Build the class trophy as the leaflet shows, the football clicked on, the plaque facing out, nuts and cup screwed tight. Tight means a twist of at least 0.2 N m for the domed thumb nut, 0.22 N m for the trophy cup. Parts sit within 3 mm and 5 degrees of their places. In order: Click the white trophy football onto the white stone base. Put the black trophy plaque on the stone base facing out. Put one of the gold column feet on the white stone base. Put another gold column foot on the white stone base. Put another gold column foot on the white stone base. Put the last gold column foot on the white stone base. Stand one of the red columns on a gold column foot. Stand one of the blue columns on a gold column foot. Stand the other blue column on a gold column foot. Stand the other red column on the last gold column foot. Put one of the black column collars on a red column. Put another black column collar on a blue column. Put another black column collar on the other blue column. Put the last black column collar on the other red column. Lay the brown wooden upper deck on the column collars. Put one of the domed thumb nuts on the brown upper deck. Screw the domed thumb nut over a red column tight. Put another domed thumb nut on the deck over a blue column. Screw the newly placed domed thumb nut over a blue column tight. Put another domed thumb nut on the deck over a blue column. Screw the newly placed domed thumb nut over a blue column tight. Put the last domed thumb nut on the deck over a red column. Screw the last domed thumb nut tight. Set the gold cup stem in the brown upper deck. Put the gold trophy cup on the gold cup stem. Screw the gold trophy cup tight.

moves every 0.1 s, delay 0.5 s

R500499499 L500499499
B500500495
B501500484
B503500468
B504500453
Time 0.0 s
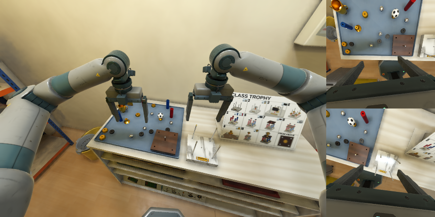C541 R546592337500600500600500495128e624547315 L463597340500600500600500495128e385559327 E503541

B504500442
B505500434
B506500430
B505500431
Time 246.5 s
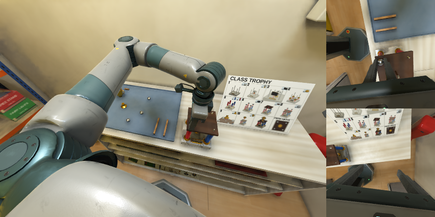C549 R637564291500600500588500453128e657521213 L534611320500600500532500595023e464545368 E528549

L499499501500542500500
L499499500500538500500
L499499500500537500500
L499499500500537500500
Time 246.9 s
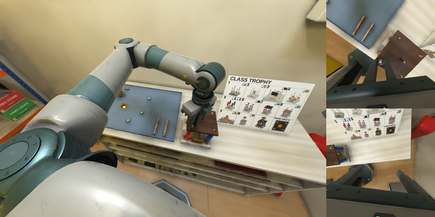C549 R637564291500600500588500453128e658521213 L534611319500600500589500546023e464547368 E528549

L499499500500537500500
L499499499500537500500
L499499499500537500500e501502500
L499499499500537499500
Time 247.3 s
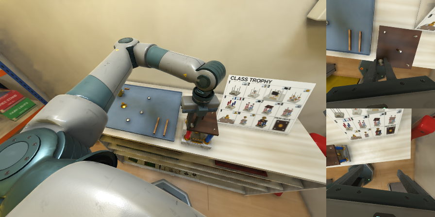C549 R637563291500600500588500453128e657521213 L533610320500600500600500501023e464546368 E528549

L499499499500537499500
L499499499500537500500
L499499500501537500500
L499499500501535500500e501500500
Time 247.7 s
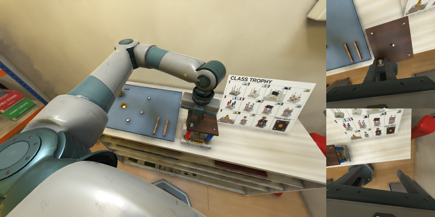C549 R637563291500600500588500453128e657521213 L533610320500600500592500462024e464547368 E528549

L499500499500525500500
L498500499500515500500
hold
hold
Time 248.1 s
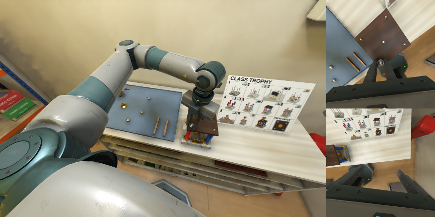C549 R637564291500600500588500453128e657521213 L534611320500600500570500428024e464548368 E528549

hold
hold
L499500500500510500500
L499500500500520500500
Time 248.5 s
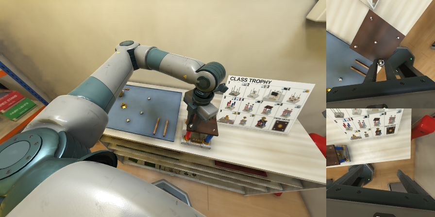C549 R637564291500600500588500453128e657521213 L534611320500600500549500413023e464549368 E528549

L499500500500528500500
L498500500500532500500
L498499500500533500500
L498499500500533500500
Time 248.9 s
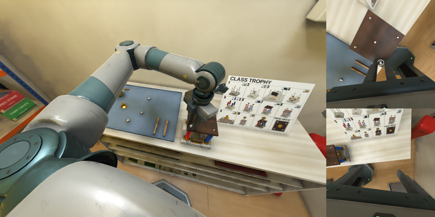C549 R637564291500600500588500453128e657521213 L534611320500600500548500412023e464549368 E528549

L498499500501533500500
L499499500501531500500e501498500
L499499500501523500500
hold
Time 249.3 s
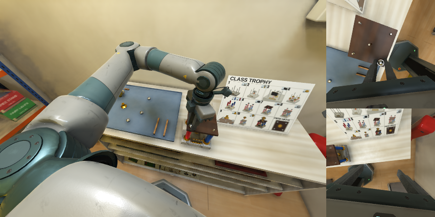C549 R637564291500600500588500453128e657521213 L534611320500600500516500401024e464550368 E528549

L499499500500506500500
hold
hold
hold
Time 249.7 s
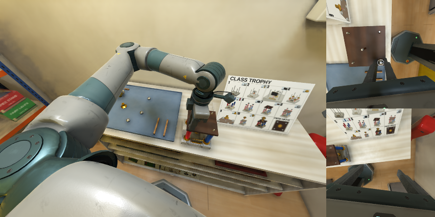C549 R637564291500600500588500453128e657521213 L533611320500600500486500401024e464550368 E528549

L498499500500501499514
L498499500500501499511
hold
L499500499500500500500
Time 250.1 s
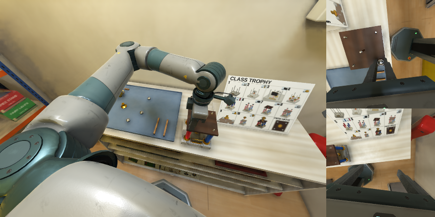C549 R637564291500600500588500453128e657521213 L534611320500600500479500402023e465550368 E528549

hold
hold
hold
hold
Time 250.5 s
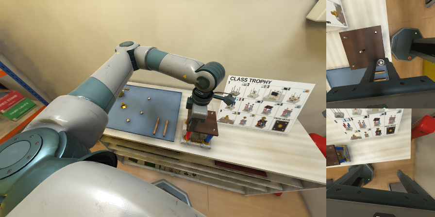C549 R637564291500600500588500453128e657521213 L533611320500600500478500403034e464550368 E528549

hold
hold
L499493500
L498485500
L497471501500498500500
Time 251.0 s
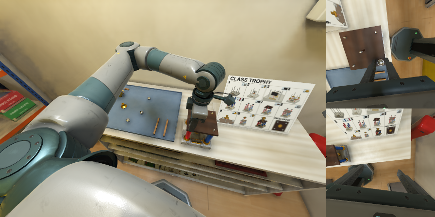C549 R637564291500600500588500453128e657521213 L534611320500600500478500402034e464550368 E528549

L494460502500495500500
L483457510500483500500
L470464519500469500500
L458483528500457500500e443488503
L451503533500450500500e435498501
L448519535500446500500
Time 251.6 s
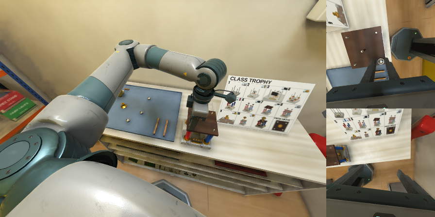C549 R637564291500600500588500453128e657521213 L533608320500600500478500402034e464547368 E528549

L447528535500445500505
L447532535500444500500
L447533534500445500500
L447533535500444500500
